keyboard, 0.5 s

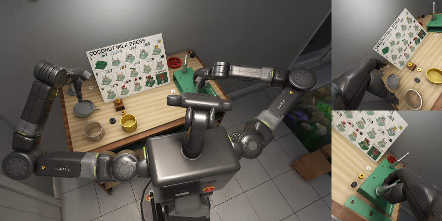R 188 830 720, -1 100 0, -46 -1 89, 13, tips 13 33 124, 24 61 126, 5 61 125, -10 41 57, -22 41 52. L -339 657 546, 0 100 0, 1 0 -100, 96, tips 15 12 123, 21 -106 124, 4 -106 125, -13 -107 122, -28 -104 102. Base. Camera 977, 1 83 55, 100 -1 0

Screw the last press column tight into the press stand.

R> a1 e56 x13 index -1 -1 -1 ring -1 1 0 L> a1
